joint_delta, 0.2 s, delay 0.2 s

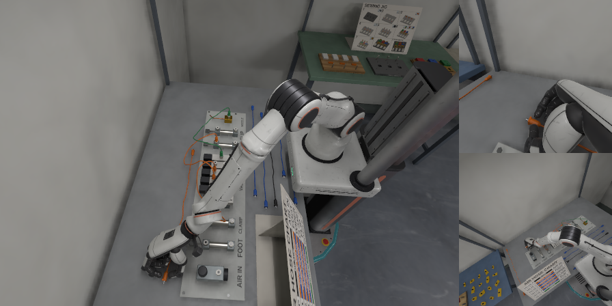R joints -37 52 96 5 -18 51, 634 494 -2, -1 54 -84, 100 2 0, 6, tips 25 47 154, 25 86 156, 9 62 106, -14 57 94, -30 56 85. Torso joints 558. Base. Camera 460 617 903, -2 -60 -80, -100 -5 6

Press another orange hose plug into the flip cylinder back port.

R500502499502498499494t499505500i500495500m500500500r500500500l501500500 B500500500
